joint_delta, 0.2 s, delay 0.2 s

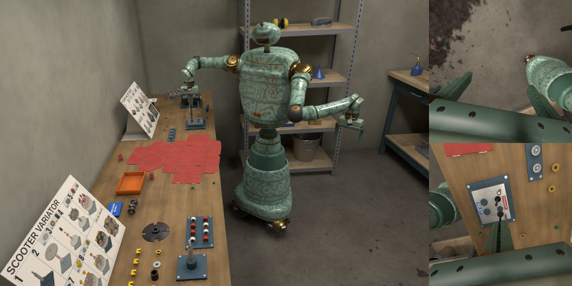R joints 59 86 -55 124 122 -108 30, 354 -395 146, 1 1 -100, 68 -73 0, 4. L joints 69 14 95 119 65 131 1, 154 573 83, 0 0 -100, 0 -100 0, 110. Torso joints 352. Base. Camera 1692 987 832, -67 -59 -46, -65 76 -4

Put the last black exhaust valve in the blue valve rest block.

R465497482496437560471496
